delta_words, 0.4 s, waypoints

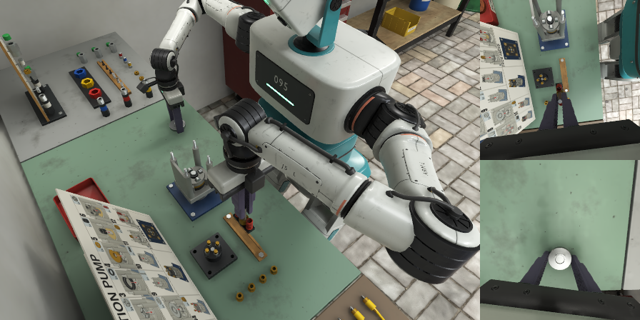R -238 802 859, 0 100 0, -46 0 89, 57. L -1 612 380, 0 100 0, 80 0 61, 11. Base. Camera 815, -1 76 65, 100 1 0

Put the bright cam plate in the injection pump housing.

R right 1 up 13 near 2 close 10 L up 1 close 11 B500500500
